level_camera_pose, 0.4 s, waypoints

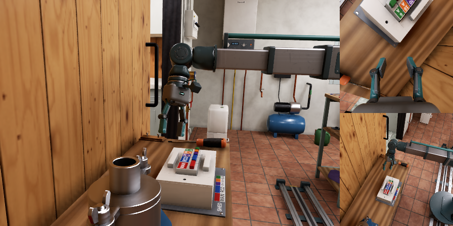R 10 218 773, -11 93 -35, -82 -29 -49, 52. Camera 309, 0 21 98, 100 -2 0
R502554443489593465418471451052

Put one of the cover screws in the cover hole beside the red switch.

R495560473495599487450486414033
